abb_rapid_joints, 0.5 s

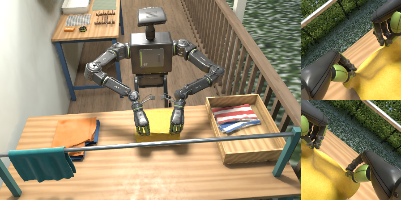R joints 100 30 -113 95 44 -43 83, 611 -61 938, 22 15 -96, 95 20 25, 0, tips 16 39 125, 22 51 126, 9 52 126, -13 47 122, -28 49 109. L joints 81 36 -87 96 42 -53 63, 609 84 933, 20 -15 -97, -95 20 -23, 0, tips 14 -39 125, 24 -50 126, 5 -51 127, -13 -47 121, -28 -49 110. Torso joints 392. Base. Camera 1663 -69 2119, -75 2 -66, 6 100 -3
T_ROB_R: MoveAbsJ [100.1,29.9,-113.3,95.0,43.9,-43.2,83.1], vmax, fine, tool0;
T_ROB_R: g_MoveTo 0.0;
T_ROB_R: Set_thumb [16.0,39.1,124.9];
T_ROB_R: Set_index [21.9,50.9,125.9];
T_ROB_R: Set_middle [8.7,51.8,126.2];
T_ROB_R: Set_ring [-12.9,46.9,121.9];
T_ROB_R: Set_little [-28.0,48.7,108.7];
T_ROB_L: MoveAbsJ [80.8,36.3,-86.8,96.1,42.5,-53.2,63.2], vmax, fine, tool0;
T_ROB_L: g_MoveTo 0.0;
T_ROB_L: Set_thumb [14.3,-39.1,125.1];
T_ROB_L: Set_index [24.0,-49.9,125.6];
T_ROB_L: Set_middle [4.5,-50.7,127.2];
T_ROB_L: Set_ring [-12.7,-46.9,121.3];
T_ROB_L: Set_little [-27.6,-48.7,109.6];
Set_torso [392.3];
Set_base [0.0,0.0,0.0];

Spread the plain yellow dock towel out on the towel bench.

T_ROB_R: MoveAbsJ [100.5,33.9,-113.0,103.4,40.4,-47.1,86.4], vmax, fine, tool0;
T_ROB_R: Set_thumb [20.2,79.1,102.5];
T_ROB_R: Set_index [18.7,27.0,113.8];
T_ROB_R: Set_middle [5.5,38.8,118.9];
T_ROB_R: Set_ring [-12.5,47.5,121.8];
T_ROB_R: Set_little [-28.0,49.2,109.2];
T_ROB_L: MoveAbsJ [79.7,38.0,-86.3,103.5,39.3,-57.6,67.6], vmax, fine, tool0;
T_ROB_L: Set_thumb [16.6,-60.4,117.1];
T_ROB_L: Set_index [20.0,-37.2,120.7];
T_ROB_L: Set_middle [4.8,-41.6,122.3];
T_ROB_L: Set_ring [-12.7,-47.4,121.1];
T_ROB_L: Set_little [-27.5,-49.4,109.2];
Set_base [30.1,8.7,-0.1];
